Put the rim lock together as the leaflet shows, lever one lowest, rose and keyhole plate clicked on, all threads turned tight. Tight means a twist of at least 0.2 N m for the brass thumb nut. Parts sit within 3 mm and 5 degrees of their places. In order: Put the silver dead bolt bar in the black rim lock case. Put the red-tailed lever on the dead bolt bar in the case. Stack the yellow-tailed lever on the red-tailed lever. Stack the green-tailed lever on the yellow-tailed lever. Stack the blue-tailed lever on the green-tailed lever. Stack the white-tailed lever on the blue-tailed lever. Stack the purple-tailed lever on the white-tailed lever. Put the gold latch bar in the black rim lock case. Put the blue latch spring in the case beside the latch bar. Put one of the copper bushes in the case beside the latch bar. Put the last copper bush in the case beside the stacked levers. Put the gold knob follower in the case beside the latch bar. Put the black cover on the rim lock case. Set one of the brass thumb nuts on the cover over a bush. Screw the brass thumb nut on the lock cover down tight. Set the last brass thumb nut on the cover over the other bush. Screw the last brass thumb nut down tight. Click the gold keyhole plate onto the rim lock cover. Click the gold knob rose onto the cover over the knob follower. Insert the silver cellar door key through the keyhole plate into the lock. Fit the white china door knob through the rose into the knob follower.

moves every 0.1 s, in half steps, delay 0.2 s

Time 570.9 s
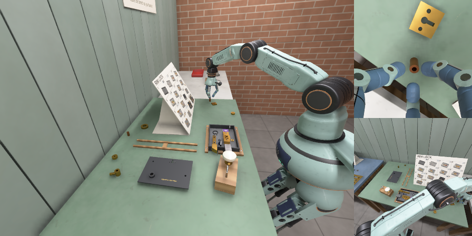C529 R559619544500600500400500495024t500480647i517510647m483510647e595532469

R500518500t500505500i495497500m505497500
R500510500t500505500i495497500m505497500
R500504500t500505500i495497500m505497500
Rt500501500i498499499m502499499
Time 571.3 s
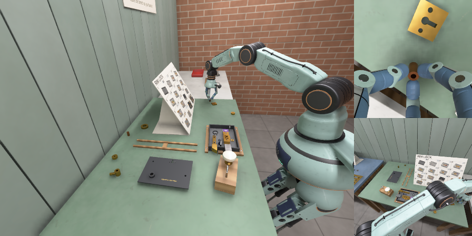C529 R559623544500600500400500495012t500486647i512507647m488507647e595534470

Rt500504497i494496496m505497496
Rt500507496i490494494m510494494
Rt500509495i488493493m512493493
hold
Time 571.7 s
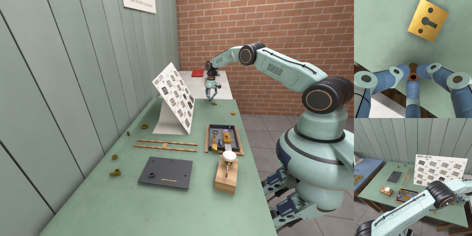C529 R559623544500600500400500495010t500487647i511506647m489506647e595534470

Rm511494494
hold
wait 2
R500490500
R500480500
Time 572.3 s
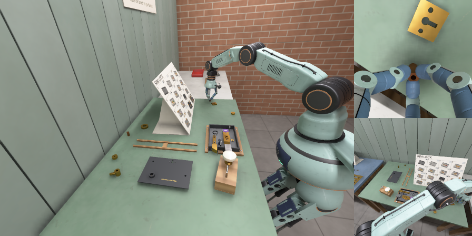C529 R559623544500600500400500495008t500488646i511506647m489506646e595534470

R500474500
R500474500500500498500
R500484500
hold
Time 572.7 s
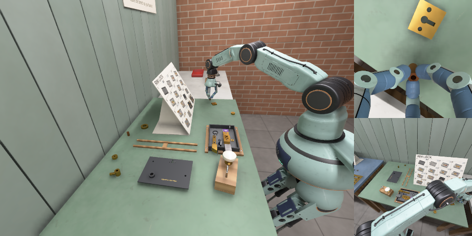C529 R559619544500600500400500495008t500488646i511506647m489506646e595531469

hold
R500486498
R499470494500498500500
R498458480500494500500
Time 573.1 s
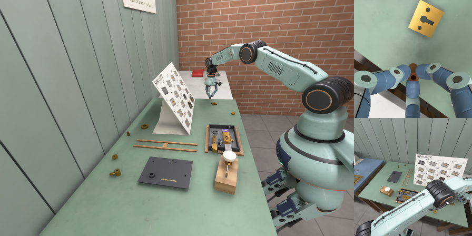C529 R559617544500600500400500495008t500488646i511506647m489506646e595531469

R496456460500490500500
R494466432500482500500
R491482406500476500500
R490488392500472500500
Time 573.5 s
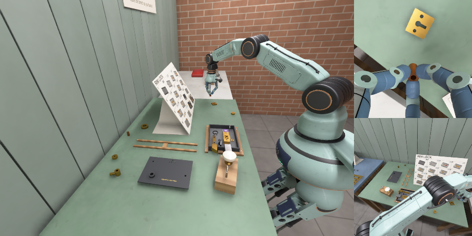C529 R559609540500600500400500491008t500488646i511506647m489506646e595523465

R488488382498470500500
R487490378498468498500
R487490378498468498500
R490490380498468498500
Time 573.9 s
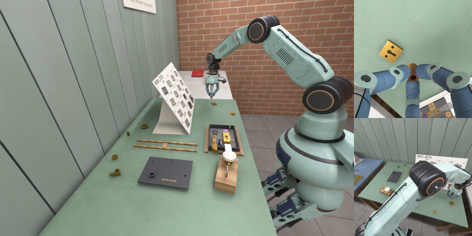C529 R556606514500600500405500468008t500488646i511506647m489506646e595500446

R489490378498468500500
R487492376498468500500
R487490378496468501500
R488490380496468499500
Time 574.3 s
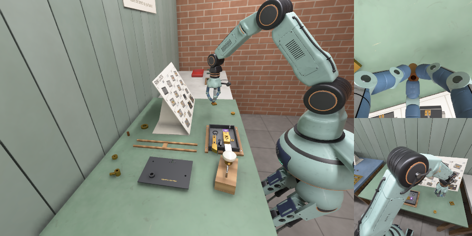C529 R554604491500600500414500448008t500488646i511506647m489506646e596491434

R488490382498468498500
R487492378498468500500
R487492378498468500500
R487490378498468500500
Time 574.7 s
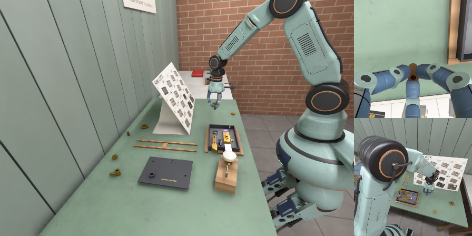C529 R551602461500600500431500427008t500488646i511506647m489506646e600481416

R487490378496468501500
R487490378496468501500
R487492378498468500500
R488492382498470500500i488494493m512495494
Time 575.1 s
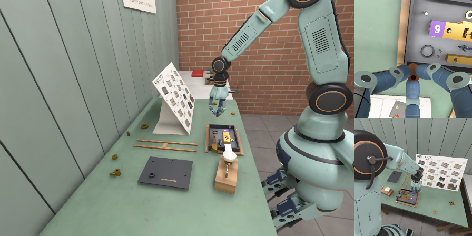C529 R549601438500600499448499415008t500488646i511506647m489506646e603478408

R487492386496470501500
R489502404496474499500
R491514424496480499500
R492532451498488500500
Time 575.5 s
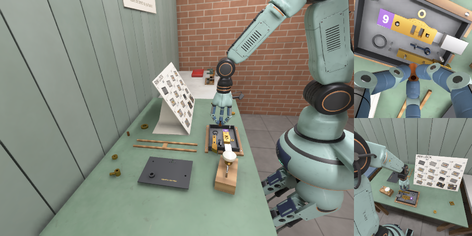C529 R546599412500600499470499405008t500488646i511506647m489506647e607475400

R495546475498494500500
R498544488
R500532498
R500518500
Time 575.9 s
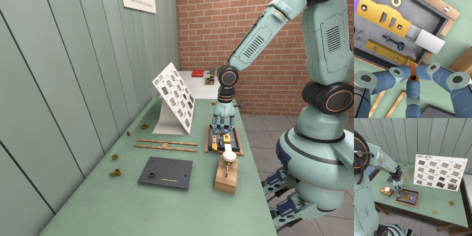C529 R545607400501600498480498402008t500488646i511506647m489506647e600478397

hold
hold
hold
R502506500501500504500
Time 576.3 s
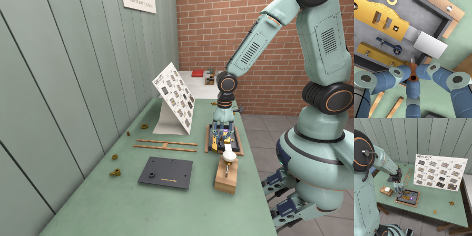C529 R545610400500600497480497402008t500488646i511506647m489506647e598479398

R502512500
R502514500502500502500
R500514500
R500518500
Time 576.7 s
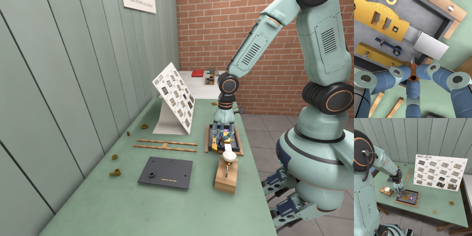C529 R545611400499600498480497402008t500488646i511506647m489506647e598479398

R500522500
R500524500
R500526500
R500524500
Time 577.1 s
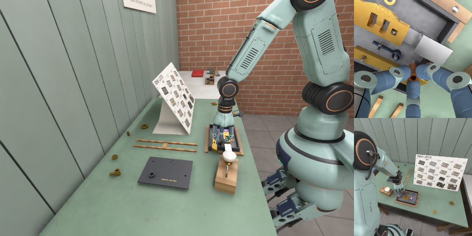C529 R545616400499600498480498402008t500488646i511506647m489506647e595481398

R500520500
R500512500
R500504500500500502500
hold
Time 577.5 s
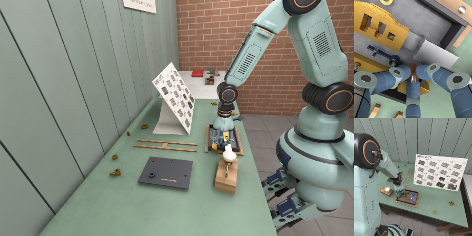C529 R545621400499600498480498402008t500488646i511506647m489506647e590483398

Rt500507497i488495493m512493493
Rt500505498i491496495m509495495
Rt500502499i497498498m503498498
Rt500499500i501500500m499501500
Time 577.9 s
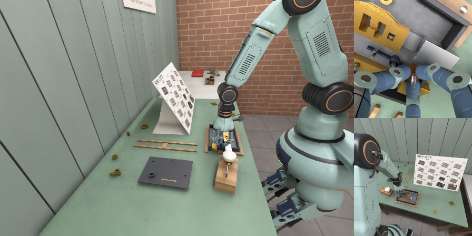C529 R545621400498600498480498402008t500488646i510507646m489506647e590483398

Rt500497500i503501500m498502500
Ri503501500m498502500
hold
Ri502501501
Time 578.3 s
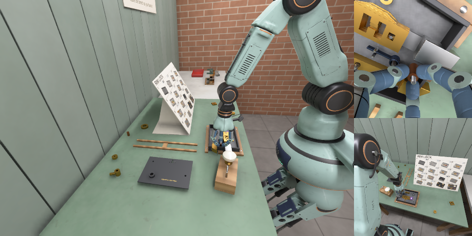C529 R545621400498600498480498402013t500485646i512507646m487508647e590483398

Ri503501501
hold
Ri503502501
hold
R500498500i504502502
R500490500
R500476500
R498462500i501500500
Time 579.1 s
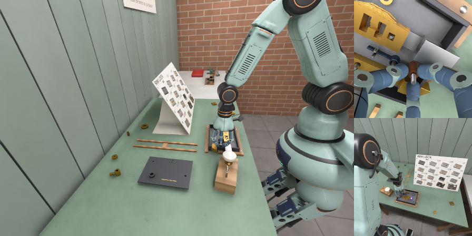C529 R545620400498600498480498402015t500485646i513508646m486508647e590483398

R492454502i499499499
R475462505500498498500t500499500
R457476509502496498500
R451488510
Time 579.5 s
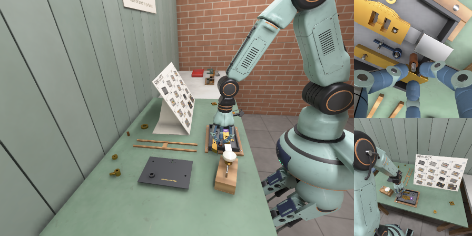C529 R544613400498600499480498402017t500485646i515509647m486508647e596480398

R453494508502498498500
R469502506502498498500
R482510504
hold
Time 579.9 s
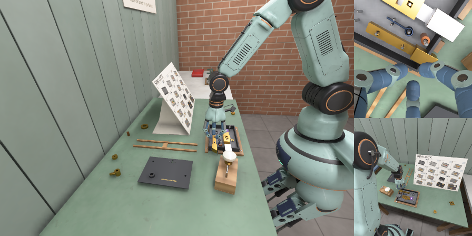C529 R535609402500600499482499402017t500484646i515509647m486508647e592482398

hold
hold
hold
hold
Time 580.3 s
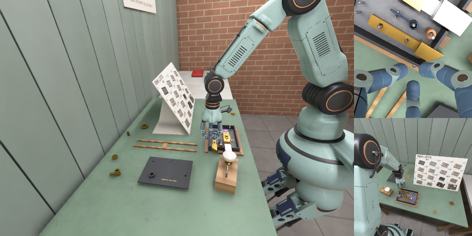C529 R533611403500600500483500401017t500484646i515509647m486508647e590483398

B502503500
B506509500
B510515500
B514520500
B517525500
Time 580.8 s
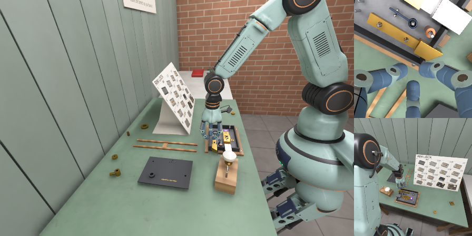C529 R531610401500600500483500401017t500484646i515509647m486508647e587483395

B520529500
B522532500
B523534500
B524536500
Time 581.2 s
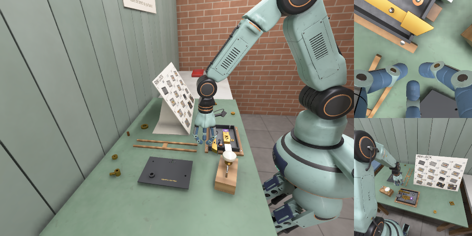C529 R521610391500600500483500401017t500484646i515509647m486508647e577483385

B524535500
B524535500
B522532500
B519529500
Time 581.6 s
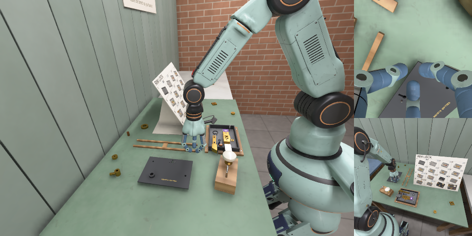C529 R509611380500600500483500401017t500484646i515509647m486508647e567483375

B517525500
B514520500
B510515500
B506509500
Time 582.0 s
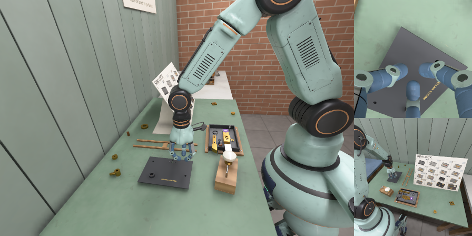C529 R497611368500600500483500401017t500484646i515509647m486508647e554483363

hold
hold
R499500504t500499500i501500500m499501500
R492500510502498502500t500494500i505503500m495503500
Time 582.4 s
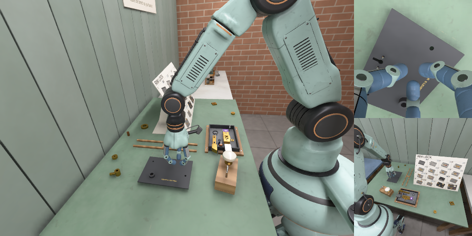C529 R494611365500600500483500401017t500484646i515509647m486508647e552483361

R480500520505494503500
R465498538507488505500
R450498553509484506500i501501500
R436496568514480507500
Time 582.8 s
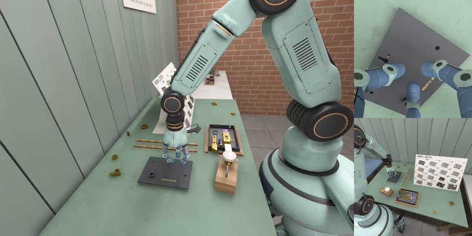C529 R492610367499600502485501401025t500479646i518510647m483510647e551484361

R427496580516476507500
R420496586518476509500
R416496589520476508500
R416496589520474508500
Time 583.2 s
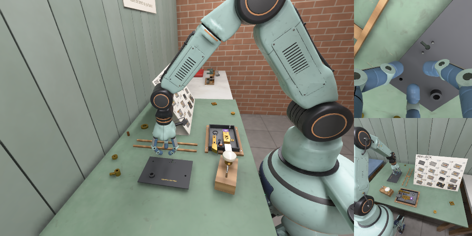C529 R479610382494599510499510400028t500478646i519511647m481511647e545488365

R417496591522474508500
R417496591522474508500
R416496589522474506500
R417496591524476505500
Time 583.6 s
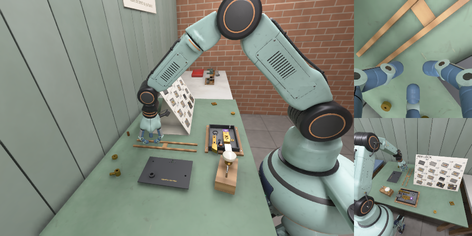C529 R461609402486597521517524404028t500478646i519511647m481511647e537496371

R416496589524476505500
R416496589523476503500
R420498586523476503500
R428504578521480504500
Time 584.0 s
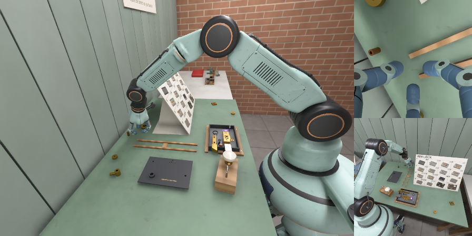C529 R440607424478591534535540415028t500478646i519511647m481511647e526512379

R443512561517484503500
R459528541513488502500
R474544524509494502500
R488544511
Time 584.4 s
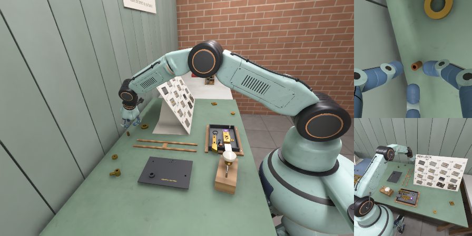C529 R427608438473587542545550426028t500478646i519511647m481511647e521523383

R496534503
R500516500
R500506500
hold
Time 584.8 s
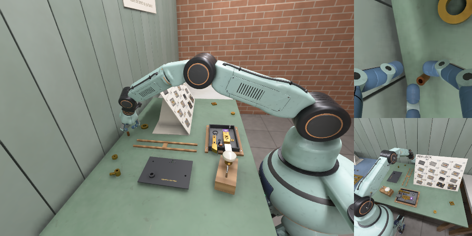C529 R424616441471585544547553429028t500478646i519511647m481511647e518531385

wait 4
R500500498
hold
hold
hold
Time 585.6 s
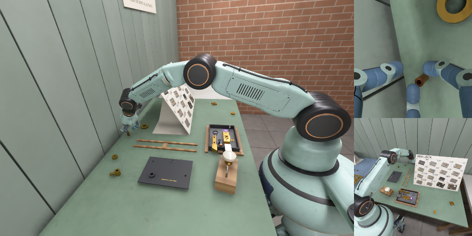C529 R424617441471585544547553429028t500478646i519511647m481511647e518532385

R493496495
R486492491500498500500
R485500489
R490510492
R493520495
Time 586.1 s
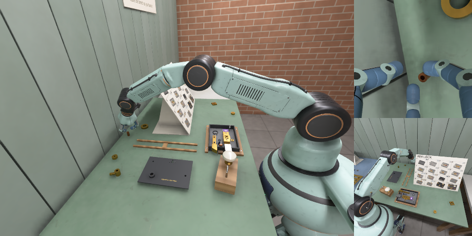C529 R422616440471585544547553429028t500478646i519511647m481511647e517532384

R498526498t500505500i495497500m505497500
R500524500
R500518500t500505500i495497500m505497500
R500512500t500505500i495497500m505497500
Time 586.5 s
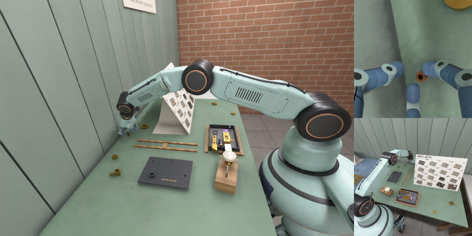C529 R421621439471585544547553429023t500480647i517510647m483510647e516536384

Rt500505500i495497500m505497500
Rt500505500i499499499m501499499
Rt500505500i500500499
Rt500505500
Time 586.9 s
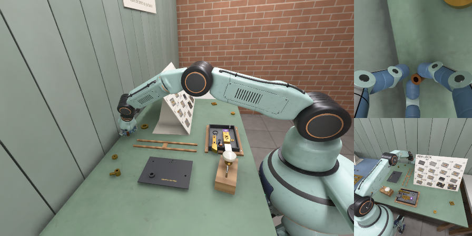C529 R421623439470585544547553429012t500487647i513507648m487507648e515537384

Rt500505500
Rt500505500
Rt500501499i496499499m504499499
Rt500502498i493496497m507497497
